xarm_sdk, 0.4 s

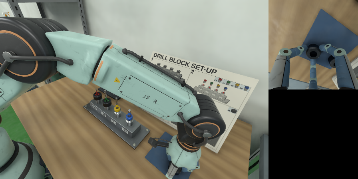R 341 -504 24, 0 1 -100, 100 -3 0, 40, tips 0 -28 147, 24 14 147, -24 14 147. Base. Camera 107 -513 481, 62 51 -59, 65 -76 1
arm.set_servo_cartesian([340.8, -504.1, 23.7, -179.9, -0.6, 88.4])
arm.set_gripper_position(236)
arm.move_thumb(0.0, -27.5, 146.5)
arm.move_index(24.3, 13.9, 147.0)
arm.move_middle(-24.2, 13.6, 146.8)
base.move(0.0, 0.0, 0.0)

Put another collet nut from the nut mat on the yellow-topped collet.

arm.set_servo_cartesian([340.2, -503.3, 31.5, -179.9, -0.6, 89.4])
arm.set_gripper_position(130)
arm.move_thumb(0.0, -16.8, 142.1)
arm.move_index(12.5, 6.5, 141.3)
arm.move_middle(-12.3, 7.1, 141.1)
base.move(0.1, 0.0, 0.0)
